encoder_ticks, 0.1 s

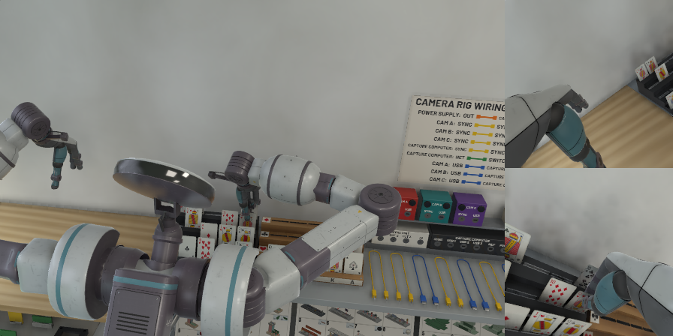R joints 140 45 -92 124 -112 93 -95, 677 -110 134, -5 -7 -100, 99 -15 -4, 0, tips 21 48 154, 25 66 155, 9 54 92. L joints 123 96 -45 128 96 -92 34, 490 450 305, 0 0 -100, -100 0 0, 119, tips 21 14 152, 30 -130 154, 6 -130 154. Torso joints 281. Camera -953 -417 1117, 88 16 -44, 20 -98 4
3645,2559,1005,3457,775,3110,965,0,21,48,154,25,66,155,9,54,92,3444,3138,1541,3509,3143,1004,2438,119,21,14,152,30,-130,154,6,-130,154,281

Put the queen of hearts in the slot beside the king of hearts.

3648,2558,1008,3454,780,3112,961,0,22,52,153,25,61,155,9,54,88,3444,3139,1541,3509,3143,1005,2438,119,21,14,152,30,-130,154,6,-130,154,281
